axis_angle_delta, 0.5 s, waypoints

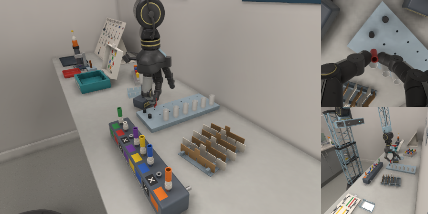R 658 1 108, 4 2 -100, 74 67 4, 7, tips 0 -16 175, 30 107 170, 0 14 177, -30 107 170. Base. Camera 405 -584 434, 37 78 -50, 90 -44 -2

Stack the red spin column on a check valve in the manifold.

position: -8.3 -4.6 4.2; rotation: 0.28 0.89 -0.36 0.2; gripper: 0.0; thumb: 0.0 1.7 -0.7; index: 0.0 -0.8 0.4; middle: 0.0 -2.5 -1.3; ring: 0.0 -1.0 0.5
base: 0.0 0.0 0.0
